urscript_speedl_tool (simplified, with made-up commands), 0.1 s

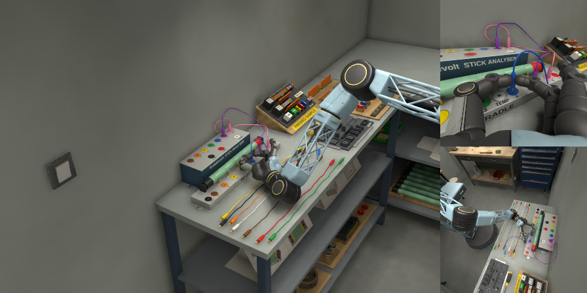R 58 1035 1603, -38 1 93, 93 -1 38, 3, tips 0 -15 159, 30 95 176, 0 12 162, -30 95 176. Base. Camera 1099, -4 52 85, 100 7 0

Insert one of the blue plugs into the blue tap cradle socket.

speedl(in_tool([-0.034, -0.001, 0.001, 0.00, 0.00, 0.00]), a=5)
rq_move(255)
set_thumb([0.000, 0.000, 0.000])
set_index([0.000, 0.000, 0.000])
set_middle([0.000, 0.000, 0.000])
set_ring([0.000, 0.000, 0.000])
set_base([0.000, 0.000, 0.00])
